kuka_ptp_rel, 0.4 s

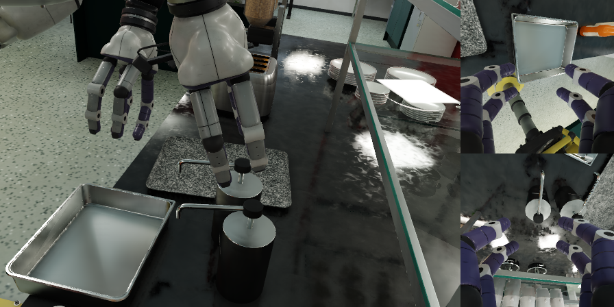R joints 127 2 -121 47 -49 80 106, 918 -44 1269, 29 13 -95, -37 93 1, 100, tips 29 -69 234, 29 57 234, -29 57 234, -29 -57 234. L joints 129 44 -112 109 -46 62 -33, 605 133 1145, 0 -50 -87, 4 -87 50, 105, tips 29 71 235, 29 -60 235, -29 -60 235, -29 59 235. Torso joints 588. Camera 1007 -610 1606, -14 84 -53, 97 23 11

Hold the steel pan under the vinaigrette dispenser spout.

R: PTP_REL {A1 -5.83, A2 -3.64, A3 0.12, A4 -6.91, A5 -2.05, A6 -5.23, A7 -4.75}
R: GRIP(71.9)
R: SET_thumb({thumb_x 0.0, thumb_y 10.4, thumb_z 0.0})
R: SET_index({index_x 0.0, index_y -8.3, index_z 0.1})
R: SET_middle({middle_x 0.0, middle_y -8.3, middle_z 0.1})
R: SET_ring({ring_x 0.0, ring_y 8.3, ring_z 0.1})
L: PTP_REL {A1 -7.42, A2 0.64, A3 -1.54, A4 0.77, A5 -3.76, A6 -7.61, A7 -3.73}
L: GRIP(73.6)
L: SET_thumb({thumb_x 0.0, thumb_y -15.1, thumb_z 0.0})
L: SET_index({index_x 0.0, index_y 8.5, index_z 0.1})
L: SET_middle({middle_x 0.0, middle_y 13.5, middle_z 0.1})
L: SET_ring({ring_x 0.0, ring_y -7.3, ring_z 0.1})
